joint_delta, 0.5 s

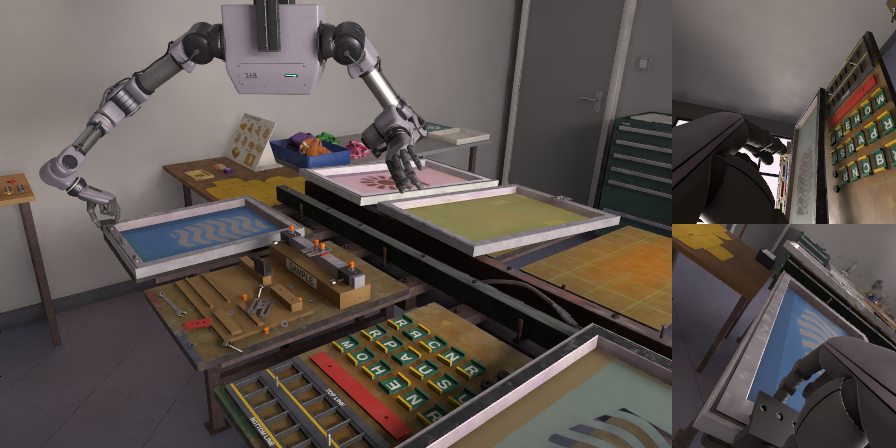R joints -21 58 78 93 -93 -140, 166 -548 53, -2 8 -100, -52 85 8, 24, tips 15 19 124, 23 71 126, 5 45 63, -12 42 56, -28 40 50. L joints -24 35 132 -11 -51 4, 427 413 282, 42 53 -74, -90 36 -26, 96, tips 15 12 123, 26 -105 124, 5 -106 125, -16 -106 122, -40 -102 103. Torso joints 707. Base. Camera 1679 346 668, -93 -9 -36, -10 100 0

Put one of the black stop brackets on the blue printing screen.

R554461445459444477485t501508499i499491498m500500500r500500500l500500500
